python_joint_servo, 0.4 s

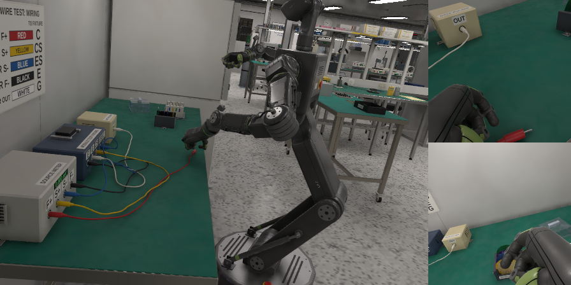R joints 67 83 -59 119 125 -39 26, 420 -197 339, -11 81 -58, 98 20 9, 14, tips 17 26 107, 17 68 108, 6 44 74, -10 41 66, -21 39 60. L joints -44 58 10 130 -148 34 -118, 322 286 30, 12 -46 -88, -97 -24 -1, 14, tips 17 -26 106, 17 -67 108, 7 -43 74, -10 -41 66, -22 -39 59. Torso joints 440. Base. Camera -294 1530 512, 38 -87 -31, -89 -43 13
right.servo_j([1.164, 1.455, -1.023, 2.072, 2.183, -0.684, 0.458])
right.gripper.move(0.014)
right.move_thumb(0.017, 0.026, 0.107)
right.move_index(0.017, 0.068, 0.108)
right.move_middle(0.006, 0.044, 0.074)
right.move_ring(-0.010, 0.041, 0.066)
right.move_little(-0.021, 0.039, 0.060)
left.servo_j([-0.767, 1.020, 0.166, 2.275, -2.575, 0.601, -2.061])
left.gripper.move(0.014)
left.move_thumb(0.017, -0.026, 0.106)
left.move_index(0.017, -0.067, 0.108)
left.move_middle(0.007, -0.043, 0.074)
left.move_ring(-0.010, -0.041, 0.066)
left.move_little(-0.022, -0.039, 0.059)
torso.move(0.440)
base.move(0.000, 0.000, 0.000)

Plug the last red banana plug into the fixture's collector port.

left.servo_j([-0.652, 0.963, 0.040, 2.221, -2.634, 0.614, -2.068])
left.gripper.move(0.006)
left.move_thumb(0.017, -0.032, 0.105)
left.move_index(0.018, -0.061, 0.106)
left.move_middle(0.007, -0.043, 0.073)
left.move_ring(-0.010, -0.041, 0.065)
left.move_little(-0.021, -0.039, 0.059)
